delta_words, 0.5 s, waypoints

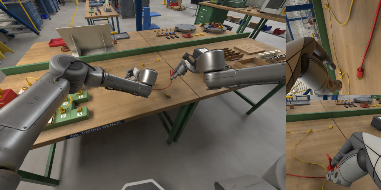R 169 383 517, -50 85 13, 26 0 97, 2, tips 16 37 134, 17 62 136, 7 49 68, -11 47 60. L -117 466 593, -85 51 13, -16 0 -99, 16, tips 15 -28 134, 17 -73 135, 7 -47 80, -11 -43 71. Base. Head -9 46. Camera 537, 0 72 69, 100 0 0

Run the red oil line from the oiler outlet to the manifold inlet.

R right 0 close 2t502519494i503482493m500500500r500500500 L left 7 down 51 near 7 ccw 10 close 10t501498501i500502501m500501501r500500501 B500500500
